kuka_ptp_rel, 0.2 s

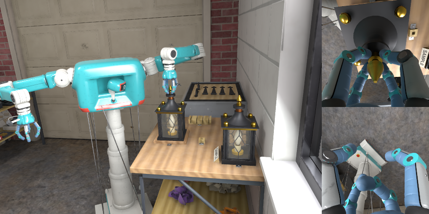R joints -4 84 3 123 -96 91 28, 303 -468 144, 1 1 -100, -100 -6 -1, 15, tips 0 -46 123, 30 0 123, 0 -17 79, -29 0 123. L joints 84 87 -63 130 -70 92 162, 330 304 289, 0 0 -100, -16 99 0, 20, tips 0 18 124, 18 0 124, 0 -16 124, -16 0 124. Torso joints 525. Base. Camera 1678 -167 645, -91 28 -30, 31 95 -6

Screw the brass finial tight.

R: PTP_REL {A1 -0.09, A2 0.03, A3 0.10, A4 0.10, A5 0.01, A6 0.00, A7 0.07}
R: GRIP(14.7)
L: PTP_REL {A1 -0.27, A2 -0.03, A3 0.27, A4 0.00, A5 -0.05, A6 0.07, A7 -2.83}
L: GRIP(1.7)
L: SET_thumb({thumb_x 0.0, thumb_y -22.1, thumb_z -12.5})
L: SET_index({index_x -29.2, index_y 0.0, index_z -19.4})
L: SET_middle({middle_x 0.0, middle_y 24.0, middle_z -20.2})
L: SET_ring({ring_x 24.1, ring_y 0.0, ring_z -20.3})
